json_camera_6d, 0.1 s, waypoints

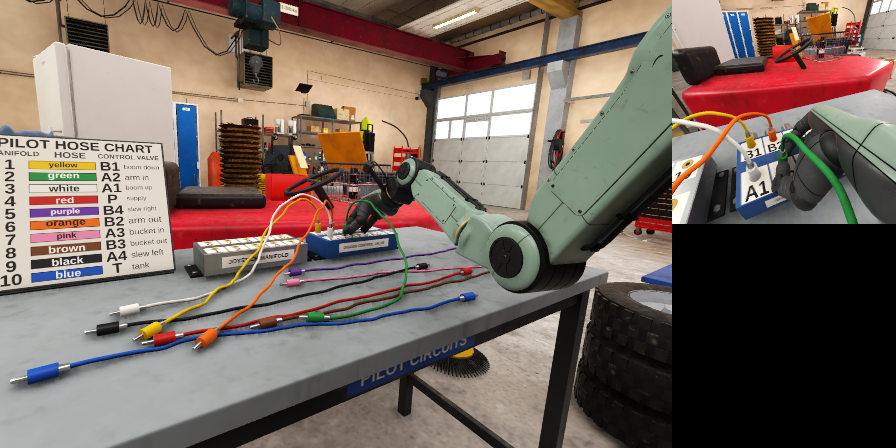R 25 23 927, -65 74 17, 5 -18 98, 2, tips 22 40 129, 25 68 132, 8 54 75, -13 52 67. Camera 1100, 4 -98 -18
{"arm": {"position": [0.025, 0.023, 0.927], "rotation": [-0.755, -0.650, -0.085, 0.047, -0.183, 0.982], "gripper": 0.002, "thumb": [0.022, 0.040, 0.129], "index": [0.025, 0.068, 0.132], "middle": [0.008, 0.054, 0.075], "ring": [-0.013, 0.052, 0.067]}}

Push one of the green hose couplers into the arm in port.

{"arm": {"position": [0.021, 0.038, 0.930], "rotation": [-0.761, -0.643, -0.082, 0.046, -0.180, 0.983], "gripper": 0.000, "thumb": [0.025, 0.066, 0.115], "index": [0.029, 0.044, 0.116], "middle": [0.008, 0.055, 0.074], "ring": [-0.014, 0.052, 0.067]}}
